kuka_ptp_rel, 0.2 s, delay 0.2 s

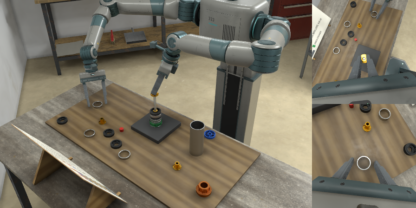R joints 96 66 -119 96 -77 46 -33, 619 -418 930, 23 32 -92, 82 -58 0, 77. L joints 102 22 -95 111 -91 66 29, 565 -59 1124, 18 -34 -92, -89 -46 0, 18. Torso joints 787. Base. Camera 1461 748 1913, -60 -54 -58, -65 76 -4

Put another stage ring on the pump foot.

R: GRIP(40.9)
L: GRIP(9.1)
